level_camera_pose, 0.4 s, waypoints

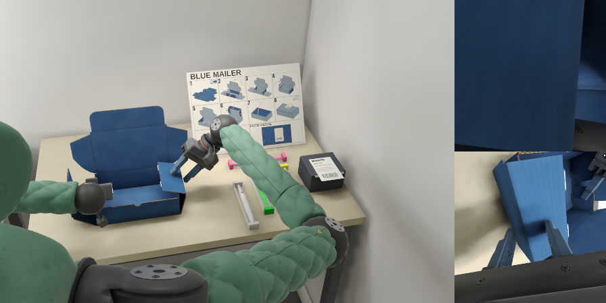R -131 946 1162, -66 74 -16, -72 -67 -18, 45. L -392 978 1121, -18 56 81, -98 0 -22, 2. Base. Camera 1880, 1 59 81, 100 -2 0
R467737540434574484428433482045 L402745530482556581402500478002 B500500500

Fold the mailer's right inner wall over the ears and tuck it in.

R461738539454589498413455478045 L402745531482555582402500478000
